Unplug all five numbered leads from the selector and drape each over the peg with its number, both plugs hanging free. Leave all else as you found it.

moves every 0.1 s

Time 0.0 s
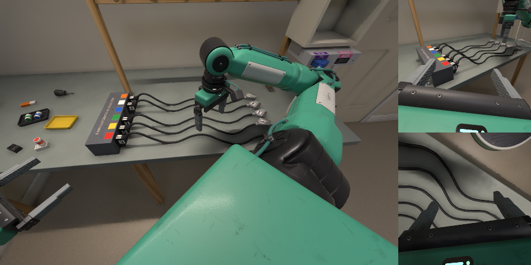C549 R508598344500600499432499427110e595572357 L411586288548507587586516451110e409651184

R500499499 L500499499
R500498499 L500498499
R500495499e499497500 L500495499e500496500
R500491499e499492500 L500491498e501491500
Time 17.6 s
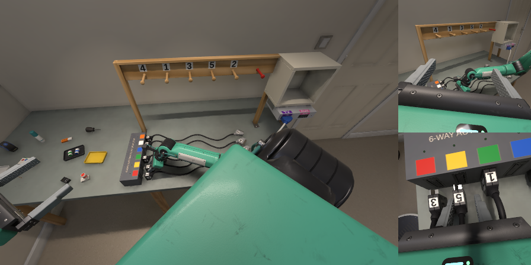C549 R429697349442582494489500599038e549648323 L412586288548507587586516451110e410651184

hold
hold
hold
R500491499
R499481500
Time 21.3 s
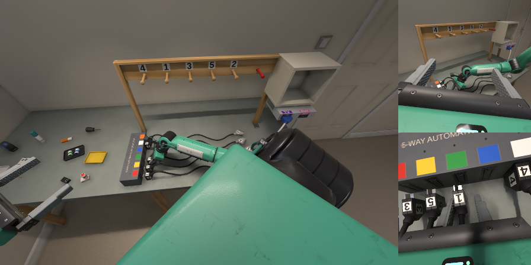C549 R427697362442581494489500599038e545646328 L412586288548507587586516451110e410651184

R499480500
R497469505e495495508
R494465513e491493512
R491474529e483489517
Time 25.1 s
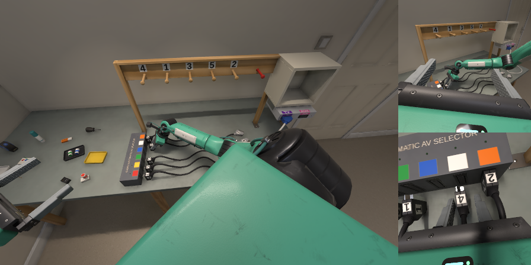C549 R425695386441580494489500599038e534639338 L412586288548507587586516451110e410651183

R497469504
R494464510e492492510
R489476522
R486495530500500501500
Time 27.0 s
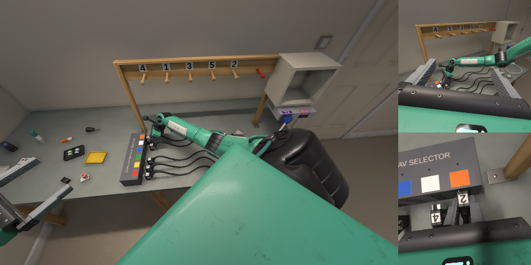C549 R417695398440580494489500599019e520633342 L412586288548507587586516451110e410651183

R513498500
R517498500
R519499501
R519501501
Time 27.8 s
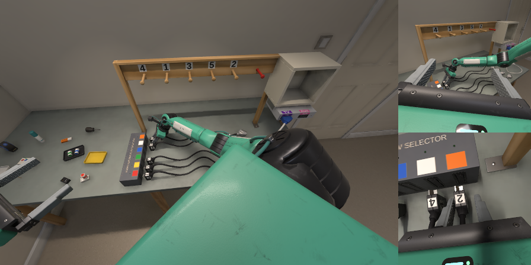C549 R424697399440580494489500599038e526635342 L412586288548507587586516451110e410651183

hold
hold
R501499499
hold
L500499499
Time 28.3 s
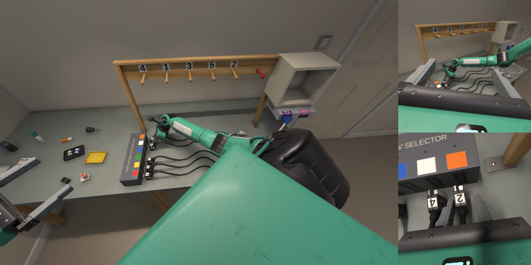C549 R424697399440580494489500599038e526635342 L412586288548507587586516451110e410651183

hold
R501497499
R502490499
R504480500
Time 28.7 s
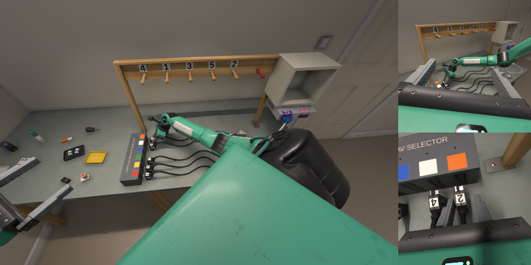C549 R424695399440580494490500599038e527635342 L412586288548507587586516451110e410651183

R508467500e512498504
R514459501500501500500
R527463504500505501500
R540474507500509501500
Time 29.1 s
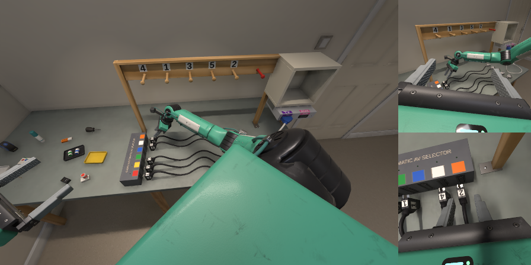C549 R432681400440580497494499600038e537634344 L412586288548507587586516451110e410651183

R549489508500512501500
R551498510501513502500e545504489
R552503510500514502500e543505486 L500500499
R553503510500514502500e542502486
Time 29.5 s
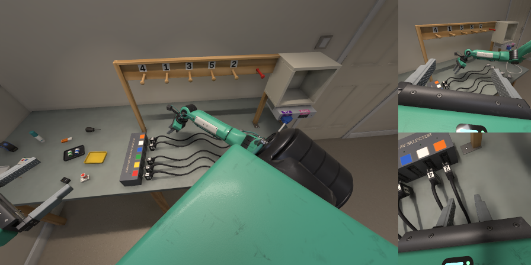C549 R453680405439579509514499599038e556635340 L412586288548507587586516451110e409651183

R552503510501513502500e541499486
R552504510501513501500e539497485
R553504509500514501500e537497484
R552503509500514501500
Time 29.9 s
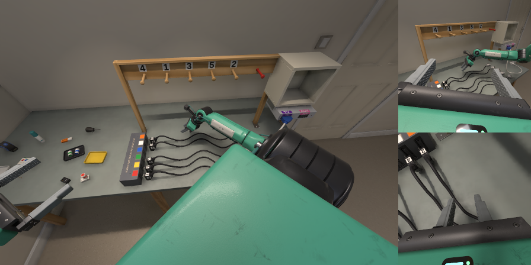C549 R476682409440577522534499594038e574634334 L412586288549507587586516451110e409651183

R553503509500514502500
R552503510501513502500
R551503509501513501500
R548503509501513501500
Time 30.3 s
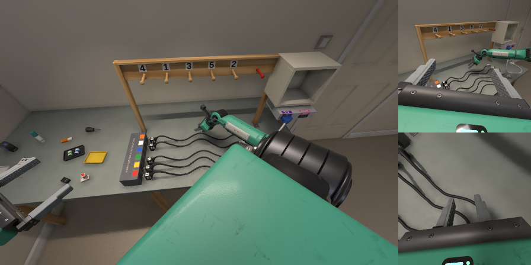C549 R497683414444576534551499586038e587631327 L411586288548507587586516451110e409651183

R538502507500510501500e515499485
R526501504500507500500
R513500501
hold
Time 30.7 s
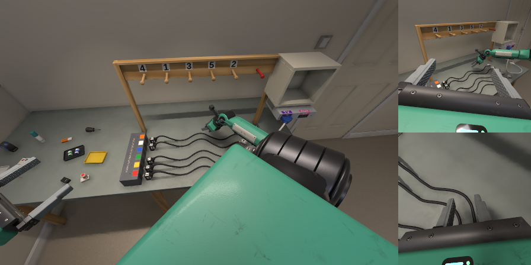C549 R507684415447576538558500581038e593631322 L411586288548507587586516451110e409651184

hold
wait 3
R499498499
hold
hold
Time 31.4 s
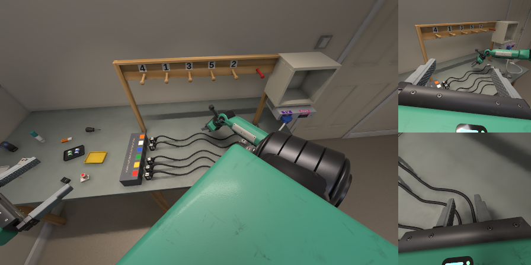C549 R506684416447576538558500581038e592631322 L411586288548507587586516451110e409651183

hold
R499505500
R498512502
R497522505500499500500
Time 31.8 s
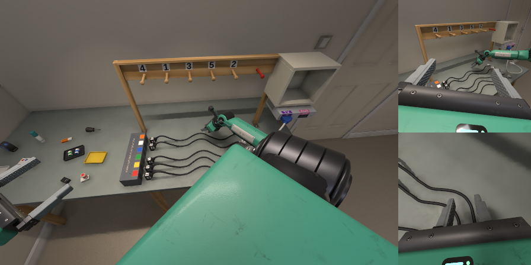C549 R506688417447576538558500581038e591632322 L411586288548507587586516451110e409651184

R496528506
R496529505
R497525503500499500500
R499519501
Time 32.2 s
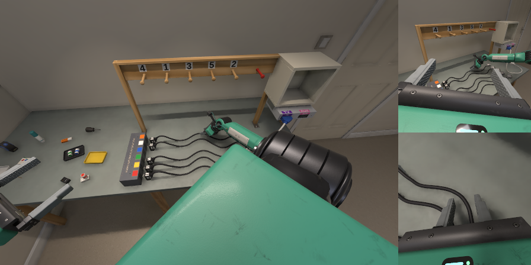C549 R504700419446576537557500582038e585635324 L411586288548507587586516451110e409651183

R500514500
R500508498
hold
hold
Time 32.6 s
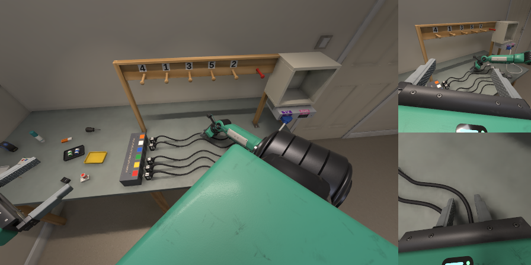C549 R504703419446576537557500582038e583636324 L411586288548507587586516451110e409651183

R500498499501500500462
hold
R500499499500500500500
hold
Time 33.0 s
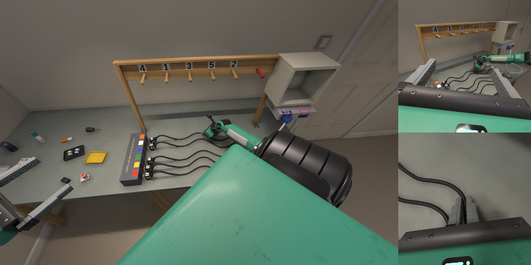C549 R504703419446575537557500582008e583636324 L411586288548507587586516451110e409651183

hold
hold
R501490496
R501479493
R504465489501499500500e518491494
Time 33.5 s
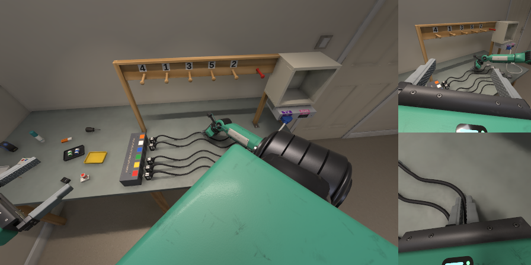C549 R505699418446576537557500582008e586635323 L411586288548507587586516451110e409651183

R506455485502499499500
R510449481504498498500
R513449479505497497500
R516450478505496496500
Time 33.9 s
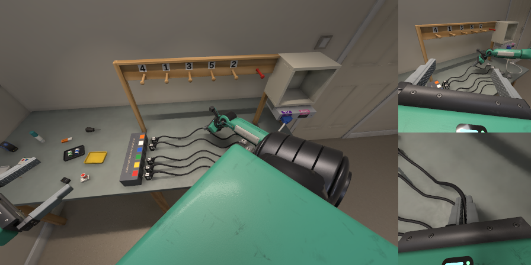C549 R509680411447575540555494584008e598628319 L411586288548507587586516451110e409651183

R517451479506495496500
R518451480506495496500
R519450482506495496500
R519449486506495496500
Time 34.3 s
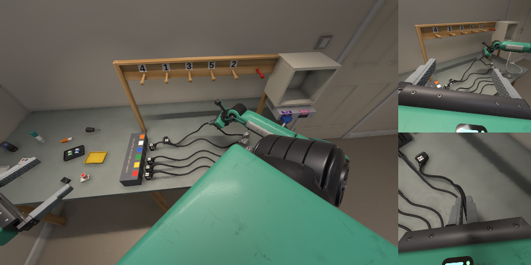C549 R516660403449575543548484586008e611617315 L411586288548507587586516451110e409651183

R520448489507496496500
R520448492507496496500
R520447495507495496500
R520447499506495495500
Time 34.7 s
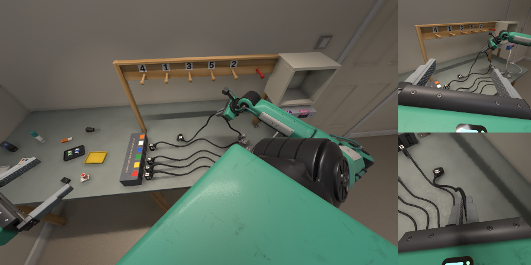C549 R525638400451573547541472587008e618609311 L411586288548507587586516451110e409651184

R521447500506496495500
R521446501507496496500
R521447501507496496500
R521447500506496496500
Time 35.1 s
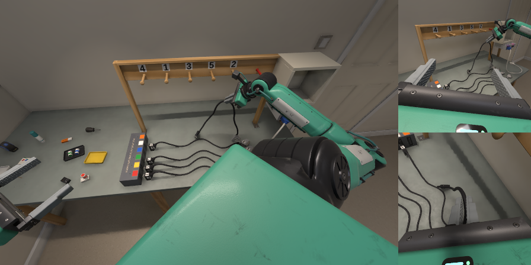C549 R533617401452572550534462586008e621604309 L411587288548507587586516451110e409651183

R520447500506496496500
R520448500506496496500
R519451501506496496500
R515460500505497497500e502491507
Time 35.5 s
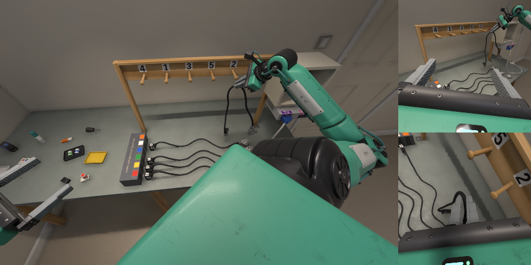C549 R542596401453571553526453585008e622601312 L411587288548507587586516451110e409651184

R510473500504498498500
R505485499
hold
hold
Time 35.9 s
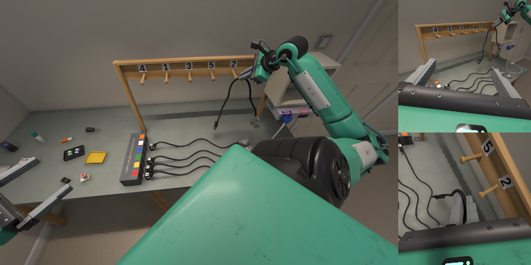C549 R544588402454570555523450583008e622599313 L411586288548507587586516451110e409651184

hold
L500499498
hold
hold
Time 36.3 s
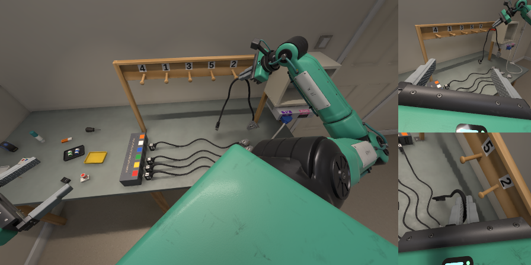C549 R544589402454570555524450583008e622599313 L411586288548507587586516451110e409651184

hold
R500500506
R499501516
R498502529
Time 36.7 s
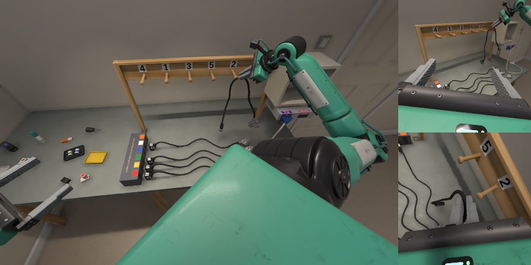C549 R544589405454570555523450584008e622598315 L411586288548507587586516451110e409651184

R497503540
R498504545
R500505543501500500500
R506507532
